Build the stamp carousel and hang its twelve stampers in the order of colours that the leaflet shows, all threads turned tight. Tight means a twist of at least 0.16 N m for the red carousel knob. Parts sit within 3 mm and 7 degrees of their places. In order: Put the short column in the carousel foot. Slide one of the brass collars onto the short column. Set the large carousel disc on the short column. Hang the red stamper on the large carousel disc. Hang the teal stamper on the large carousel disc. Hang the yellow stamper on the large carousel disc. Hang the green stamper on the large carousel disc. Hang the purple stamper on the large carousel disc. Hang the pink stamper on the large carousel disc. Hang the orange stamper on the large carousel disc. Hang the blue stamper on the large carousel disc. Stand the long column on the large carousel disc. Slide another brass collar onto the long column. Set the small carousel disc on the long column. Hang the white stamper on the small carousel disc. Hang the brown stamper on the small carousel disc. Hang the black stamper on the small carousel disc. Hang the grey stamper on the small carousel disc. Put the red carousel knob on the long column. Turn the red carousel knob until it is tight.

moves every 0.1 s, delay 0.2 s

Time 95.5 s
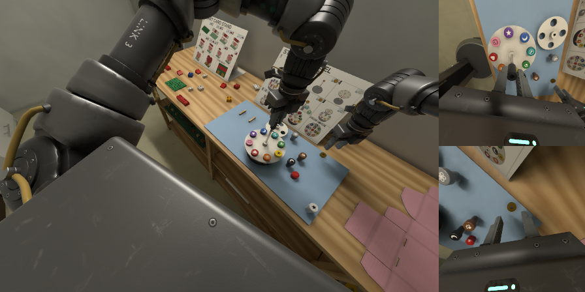C555 R623627341500600500600500510040e618534283 L553594345500600500594500535019e494506351

hold
hold
hold
L500501501
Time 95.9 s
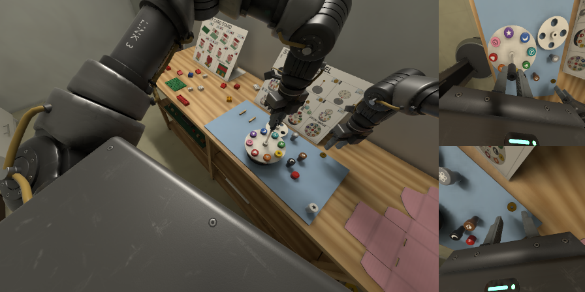C555 R623627341500600500600500510040e618534283 L553594345500600500594500535019e494506351

L500503501
L500505501
L500505500
L500505500
L500505500
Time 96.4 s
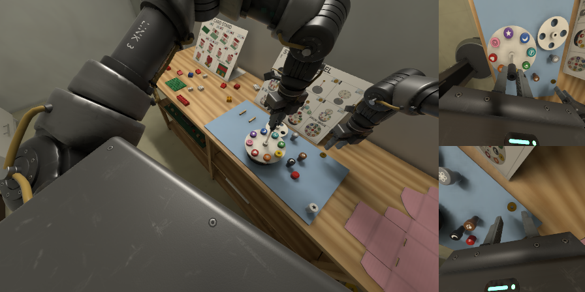C555 R623627341500600500600500510040e618534283 L553595345500600500594500535019e495507351

hold
hold
hold
R500509499 L500511499
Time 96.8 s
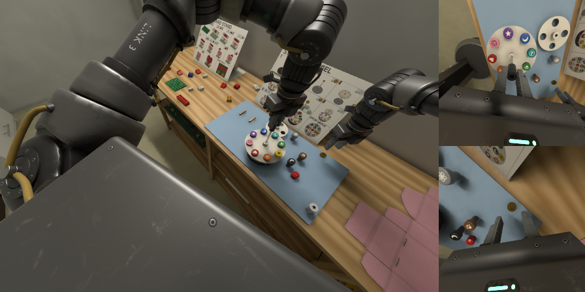C555 R623627341500600500600500510040e618534283 L553597345500600500594500535019e495508352

R500518499 L500522499
R500528500 L500534500
R500531501 L500537501
R500530500e498525503 L500536501
